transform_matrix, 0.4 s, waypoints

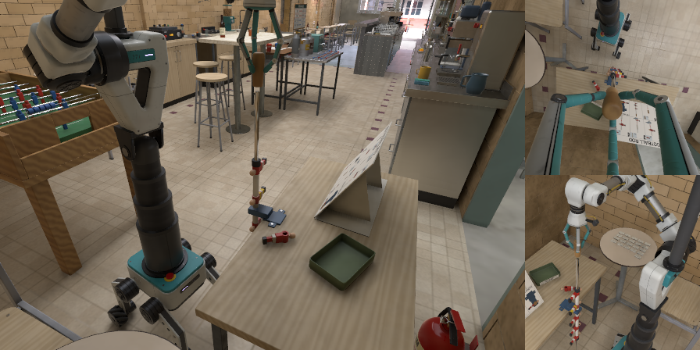R 380 157 503, 0 0 -100, 20 98 0, 25, tips 0 -20 198, 15 10 197, -16 10 198. Base. Camera 871 -547 661, -48 72 -50, 83 56 2
matrix: -0.981 0.195 0.003 0.380 0.195 0.981 -0.002 0.157 -0.003 -0.002 -1.000 0.503; gripper: 0.025; thumb: 0.000 -0.020 0.198; index: 0.015 0.010 0.197; middle: -0.016 0.010 0.198
base: 0.000 0.000 0.000

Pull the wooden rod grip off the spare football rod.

matrix: -0.981 0.196 0.002 0.451 0.196 0.981 0.000 0.066 -0.002 0.001 -1.000 0.491; gripper: 0.023; thumb: 0.000 0.009 0.186; index: -0.019 -0.012 0.180; middle: 0.019 -0.013 0.179
